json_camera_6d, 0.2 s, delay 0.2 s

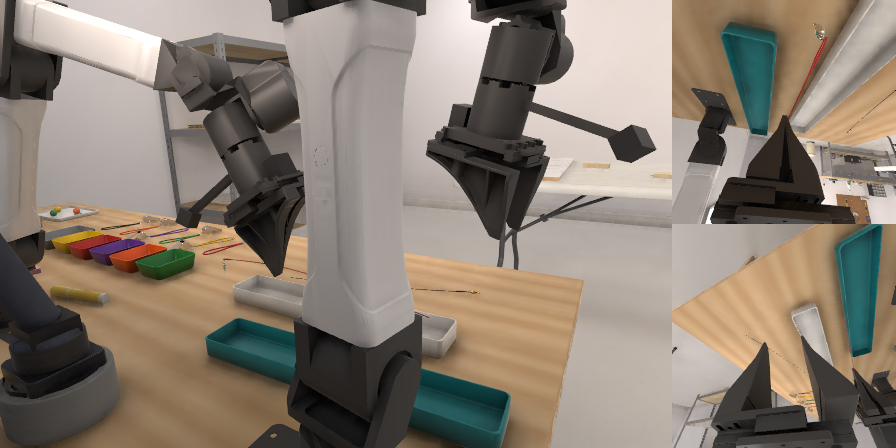R 189 0 464, -12 90 41, -72 20 -66, 44. L -78 55 533, 46 89 -4, 53 -24 81, 0. Camera 280, -5 -97 -25
{"right": {"position": [0.189, 0.000, 0.464], "rotation": [0.678, 0.380, -0.629, -0.725, 0.202, -0.659], "gripper": 0.044}, "left": {"position": [-0.078, 0.055, 0.533], "rotation": [-0.711, 0.396, 0.581, 0.528, -0.244, 0.813], "gripper": 0.000}}

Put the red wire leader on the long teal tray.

{"right": {"position": [0.192, 0.001, 0.463], "rotation": [0.689, 0.369, -0.624, -0.715, 0.204, -0.669], "gripper": 0.044}, "left": {"position": [-0.060, 0.105, 0.483], "rotation": [-0.700, 0.410, 0.585, 0.540, -0.232, 0.809], "gripper": 0.000}}
